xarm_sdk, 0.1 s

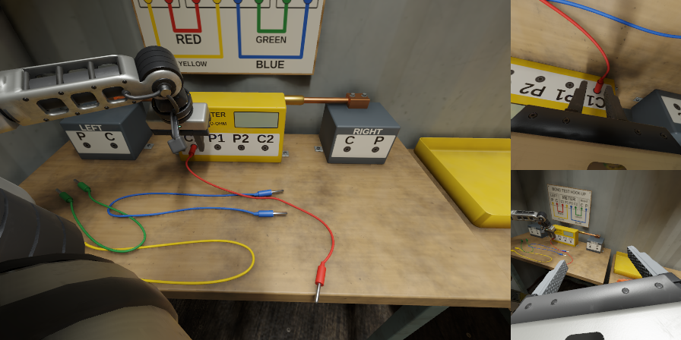R 262 -316 366, 62 78 -13, 76 -54 36, 110. L 367 456 79, 31 25 -92, -62 79 1, 32. Base. Head 39 41. Camera 105 53 396, 59 48 -65, 63 -78 0
right.set_servo_cartesian([262.3, -316.3, 366.4, 109.9, -67.8, 123.1])
right.set_gripper_position(850)
left.set_servo_cartesian([367.0, 456.2, 79.1, 179.7, 23.2, -142.0])
left.set_gripper_position(249)
base.move(0.0, 0.0, 0.0)
head.move(39.0, 40.7)

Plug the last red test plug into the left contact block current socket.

right.set_servo_cartesian([262.5, -316.4, 366.3, 109.9, -67.8, 123.1])
left.set_servo_cartesian([362.5, 422.2, 89.1, 180.2, 23.2, -134.3])
base.move(0.2, 0.1, 0.0)
head.move(38.9, 40.7)
